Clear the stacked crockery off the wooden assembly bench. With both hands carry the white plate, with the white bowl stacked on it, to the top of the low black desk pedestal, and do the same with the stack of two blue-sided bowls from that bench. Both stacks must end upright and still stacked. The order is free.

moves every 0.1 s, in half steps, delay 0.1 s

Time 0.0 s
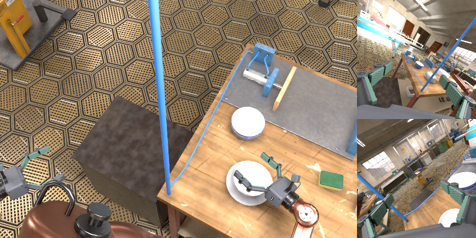C561 R562827382436512576575531558138e571852258 L390813378584509554555476420138e329868280

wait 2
R500498500 L500504500
Re503504500 L500508500e492502497
L500512500e487504495
Re507510502 L500516500e483508494
Re507512502 L500520500e486514494
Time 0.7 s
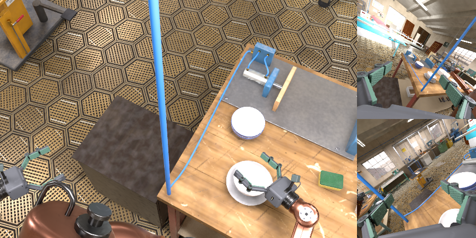C561 R562827382436512576575531558138e571852258 L390815378584509554555476420138e328868279

Re510514502 L500526500e487518495
Re510516502 L500530500e487524495
Re513518502 L499534499e487528495
Re514520503 L499538499e487532495
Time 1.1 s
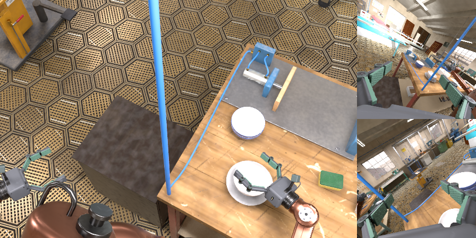C561 R562827382436512576575531558138e572854259 L391818378584509554555476420138e326870279

Re515522505 L499542499e487536495
Re515524505 L500546500e489540497
R500498500e517524506 L500550500e489544497
Re517526506 L500552500e487548498
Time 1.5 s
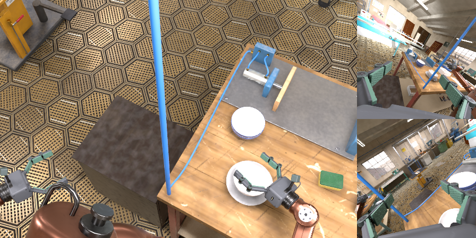C561 R562827382436512576575531558138e575858259 L390825378584509554555476420138e324877278

Re518528508 L500556500e487550498
Re518528508 L499558501e487554498
Re517528509 L499562501e487554498
Re517528509 L499562501e489556497
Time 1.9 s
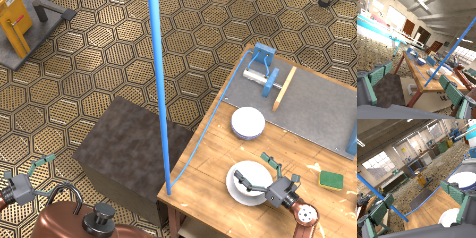C561 R562827382436512576575531558138e577861260 L390832378584509554555476420138e322883278

Re515528510 L500564500e490558495
R500498500e515526510 L500566500e490558495
Re515526510 L500568500e490560495
Re514526512 L500568500e490560495
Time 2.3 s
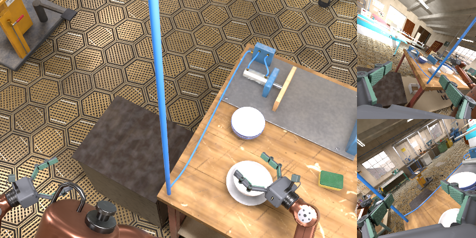C561 R562827382436513576575531558138e580864261 L390842378583509554555476420138e321891277

Re514526512 L500568500e492560497
Re512526513 L500564500e492560497
Re511526512 L500562500e490558498
Re510526513 L500560500e489556500
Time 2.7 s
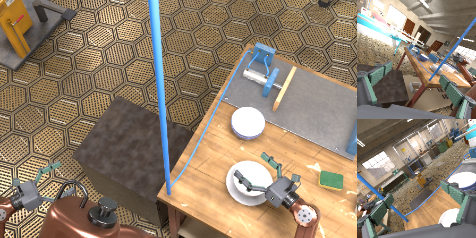C561 R562827382436513576575531558138e582868263 L390852378584509554555476420138e320900276

Re510526513 L500560500e489556500
Re508524514 L500560500e489556500
Re508524514 L500560500e490556501
Re507524513 L500558500e490556501
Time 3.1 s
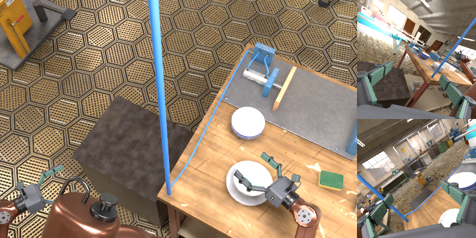C561 R562827382436512576575531558138e584872266 L390862378583509554555476420138e317911276

R499500499e505524514 L499556499e489554502
Re505524514 L499554499e486554502
Re504524516 L499552499e483552505
R500500500e505524517 L500548500e483552508
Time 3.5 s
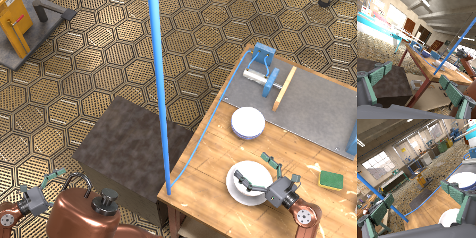C561 R562827382436513576575531558138e585875267 L390870378583509554555476420138e316917276

Re504520516 L500544500e484546507
Re502518514 L500540500e489540505
Re501516513 L501536499e490534501
R500502500e501514510 L500532497e493530498
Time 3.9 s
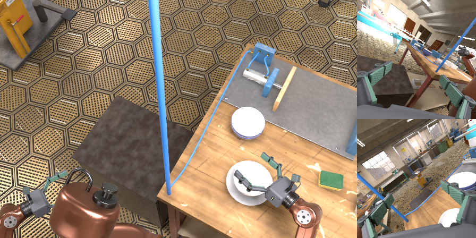C561 R562827382436513576575531558138e585877269 L390877378583509554555476420138e314924277

Re500512508 L500528500e494526500
Re500510508 L500524500e494522500
L500520500e494516500
Le494512497
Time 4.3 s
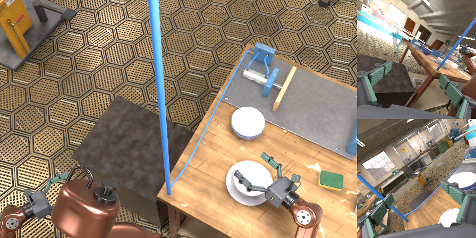C561 R562827382436512576575531558138e585879271 L390882378584509554555476420138e312929277

L499510499
hold
hold
hold
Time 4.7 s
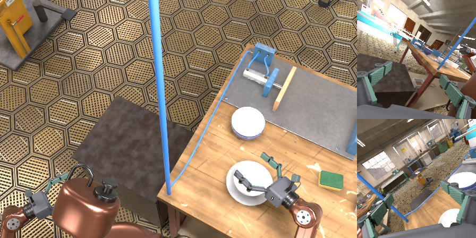C561 R562827382436512576575531558138e585880271 L390883378584509554555477420138e312930277

L500500500
hold
hold
R496498531501500501494 L506492500500504500494
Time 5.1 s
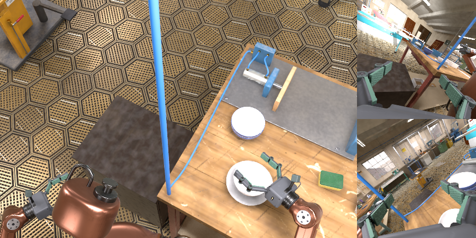C561 R562827382436512576575531558138e585880271 L390883378584509554555476420138e312930277

R491494566504500504500 L510484502500506500500
R479490615505498506500 L517472503497512500500
R470486652507498507500 L523464504496516501500
R455482674510500507500 L527456502496518501500
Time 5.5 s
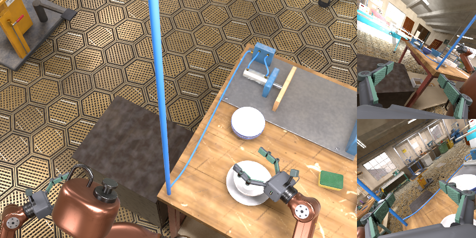C561 R561827392435510575574532559132e589878281 L392881378585509551552476418132e310928282

R441480685510500507500e534466638 L530452502496520501500
R425480686513500505500e527462639 L530450502496518501500
R412476684514500503500 L531448504497520503500
R400474677516500502500 L534446504497520503500
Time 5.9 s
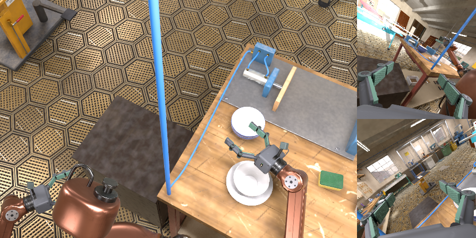C561 R553824415434505575572532562132e593875297 L396874379589511543545475414132e307924291

R389468668518500502500 L535444505497520503500
R379462660520502501500 L541444508494520503500
R372456650521502499500 L546444509494518503500
R377450641524504499500 L552444514494518503500
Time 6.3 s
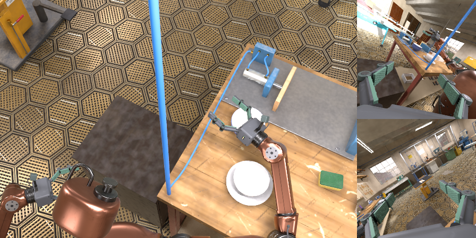C561 R535819444432497574571526566132e593866325 L402865380594513532535473410132e305915308

R387448631526506498500e469436622 L559446516494518503500
R409448616523508498500e467442608 L562450519494518503500
R437452603520510498500e469446587 L564456522494516503500
R460456589517512498500e471460574 L563462523494514503500
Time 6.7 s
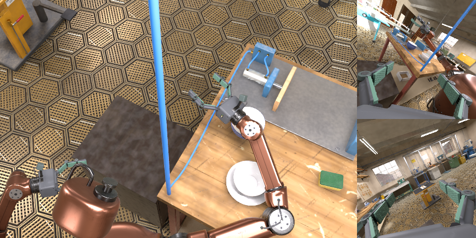C561 R518812464433489574572517568132e588858343 L410857383596516523526470408132e307908323

R476458583516512499500 L564466525494512503500
R482458580514512500500 L564468525494512503500
R484458576513510499500 L567472528494512503500
R485460572 L570476530494510503500
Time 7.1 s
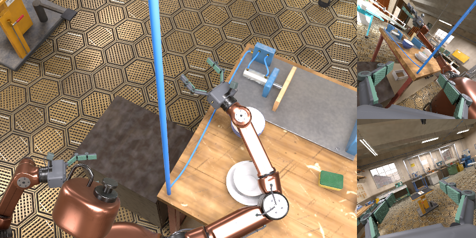C561 R514805477437484576575512565132e584853353 L420852386597518515520468407132e312901336

R489460568509504497500 L573480531496510504500
R490460565507502496500 L574482532496510504500
R487460562e458486569 L577484532494510505500
R476460556502498490500e457480568 L580488535494508505500
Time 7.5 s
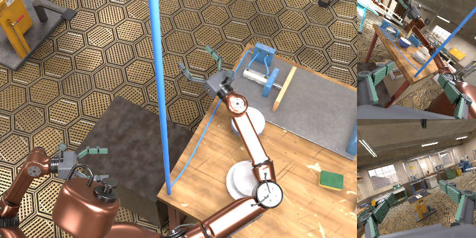C561 R512800486438481576576508564132e580851360 L430849391598520509516466407132e317897345

R463458548500496486500e451470568 L582490538496508507500
R456458541496494481500e448466568 L584492539496508507500
R454458535494492479500e443460568 L588492541496508507500e547470544
R467462523483496470500e442444558 L600496548497508508500e581458569
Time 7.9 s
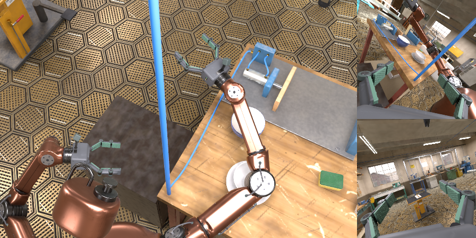C561 R508794494436484575576503565132e573848371 L442848397597523504512463408132e326891355

R487468512473500460500e442426546 L613498556497506511500e597452574
R540478487460512455500e460408513 L624500562498506513500e611448577
R599494462449524455500 L630500562500504514500e613440567
R649508434445532462500 L623502558501502513500
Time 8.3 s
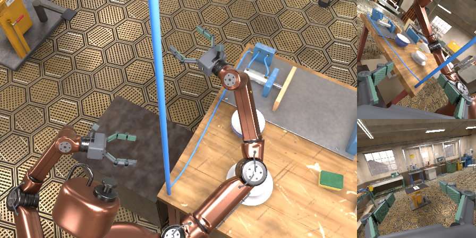C561 R506789496434507575575496566132e564835378 L460847406596529498510462408132e344882369

R674522413447536470500 L612504552502500511500
R679534401451534477500 L599508547504498510500
R670542389458530482500 L589510542505496509500
R658546376462524483500 L585510538507496507500
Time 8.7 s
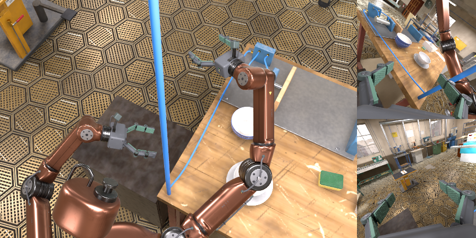C561 R531792484451537579585499553132e569827367 L477848414594535497510463408132e358875375

R647550364468518483500 L582510535507494507500
R636556356471510484500 L582514535508494509500
R625562350474504481500 L584518534508492509500
R612574345475496479500 L588522535511490509500
